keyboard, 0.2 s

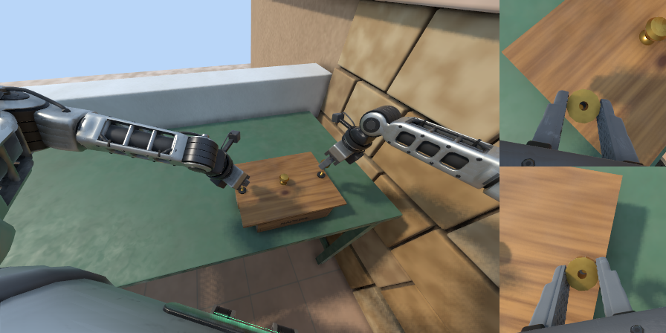R 261 415 387, -19 95 25, 80 0 60, 29. L -27 414 319, 34 87 37, 73 0 -68, 31. Base. Head 13 48. Camera 547, 0 74 67, 100 0 0

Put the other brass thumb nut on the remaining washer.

R> d1 f10 s2 x29 L> f11 s3 x10
